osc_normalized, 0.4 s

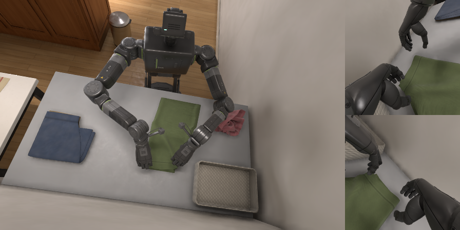R 651 -85 110, -1 6 -100, 98 19 0, 49, tips 15 15 124, 21 79 125, 4 79 125, -13 80 121, -28 82 109. L 632 72 107, -4 -5 -100, -78 62 0, 49, tips 15 -15 124, 21 -79 125, 4 -80 125, -13 -80 122, -27 -82 109. Base. Camera 770 -68 1039, -37 11 -92, -1 99 12

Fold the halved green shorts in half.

[0.013, 0.027, -0.090, 0.021, 0.011, 0.137, -0.04, 0.000, 0.000, 0.000, 0.000, 0.000, 0.000, 0.000, 0.000, 0.000, 0.000, 0.000, 0.000, 0.000, 0.000, 0.000, 0.188, -0.091, -0.077, -0.014, 0.034, 0.127, -0.04, 0.000, 0.000, 0.000, 0.000, 0.000, 0.000, 0.000, 0.000, 0.000, 0.000, 0.000, 0.000, 0.000, 0.000, 0.000, 0.000, 0.000, 0.000]
